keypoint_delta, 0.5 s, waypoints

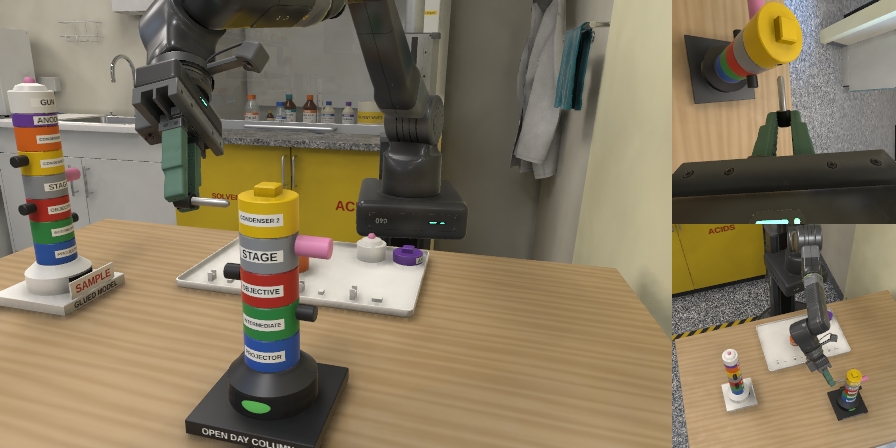R -149 109 467, 15 74 -66, -20 -63 -75, 14. Base. Camera 331, 0 28 96, 100 -1 0

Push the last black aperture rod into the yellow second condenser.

R516498495499499498500505505 B500500500
